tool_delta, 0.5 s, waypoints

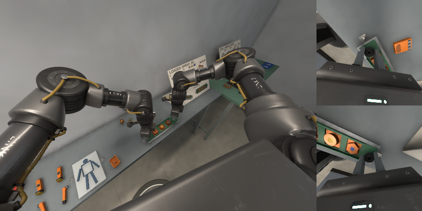R 109 591 429, 0 100 0, 25 0 97, 27. L -61 590 296, 0 100 0, 11 0 99, 27. Base. Camera 634, 0 74 67, 100 0 0

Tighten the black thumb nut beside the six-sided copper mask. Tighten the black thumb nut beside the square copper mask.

R500500501500500627491 L500500501500500626490 B500500500
